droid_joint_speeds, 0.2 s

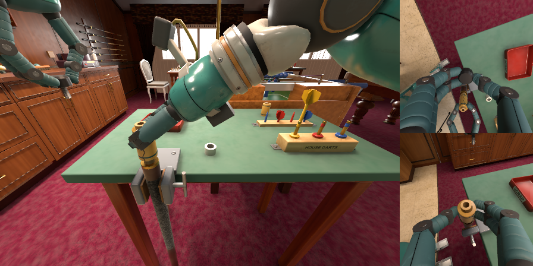R joints 57 46 -51 130 50 -56 108, 391 47 124, 28 73 -62, 93 -36 0, 24, tips 0 -21 145, 12 20 146, -12 20 146. L joints 93 65 -63 104 -84 96 32, 473 193 201, 1 -1 -100, 88 -48 1, 18, tips 0 18 144, 12 -17 145, -12 -16 145. Torso joints 459. Base. Head -8 30. Camera 196 -13 230, 86 -12 -49, -14 -99 0

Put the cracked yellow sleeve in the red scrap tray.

[0.29, 0.03, 0.22, 0.14, 0.31, -0.27, 0.16, 0.92, 0.000, 0.000, 0.000, 0.000, 0.000, 0.000, 0.000, 0.000, 0.000, 0.00, 0.00, 0.00, 0.00, 0.00, 0.00, 0.00, 0.98, 0.000, 0.000, 0.000, 0.000, 0.000, 0.000, 0.000, 0.000, 0.000, 0.000, 0.000, 0.000, 0.00, 0.00, 0.00]
